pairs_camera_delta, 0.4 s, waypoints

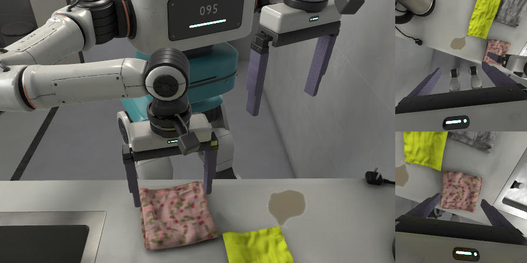R -48 118 619, -2 78 63, -97 14 -20, 128. L 157 -63 581, -2 78 63, -87 29 -39, 128. Camera 551, 2 -78 -63

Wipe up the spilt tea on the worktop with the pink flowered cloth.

R: position x=+0 y=+5 z=+4 rotation rx=+0.1 ry=+0.0 rz=+0.0 grip=-40 | L: position x=-1 y=+1 z=+16 rotation rx=-0.9 ry=-3.8 rz=-2.4 grip=-18
